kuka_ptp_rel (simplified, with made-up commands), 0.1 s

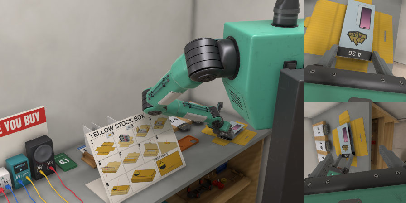R joints -17 6 -4 126 4 -66 -116, 468 -226 161, 67 9 -74, -61 -51 -61, 110. L joints 50 16 -96 76 22 -28 44, 587 -82 40, 44 -53 -72, -77 -64 1, 81. Torso joints 894. Base. Camera -931 629 926, 90 -19 -40, -21 -98 -1

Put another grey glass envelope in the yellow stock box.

L: PTP_REL {A1 -0.06, A2 0.01, A3 0.05, A4 -0.06, A5 -0.13, A6 0.16, A7 -0.04}
L: GRIP(78.9)
